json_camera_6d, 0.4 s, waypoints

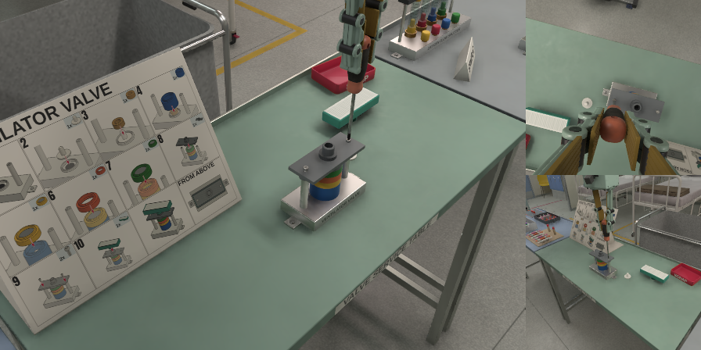R 155 -199 909, 0 75 66, -62 52 -59, 31. Camera 736, 0 -75 -66
{"arm": {"position": [0.155, -0.199, 0.909], "rotation": [0.786, 0.406, -0.466, -0.618, 0.518, -0.592], "gripper": 0.031}}

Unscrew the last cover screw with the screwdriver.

{"arm": {"position": [0.155, -0.202, 0.906], "rotation": [0.310, 0.626, -0.716, -0.951, 0.204, -0.233], "gripper": 0.000}}
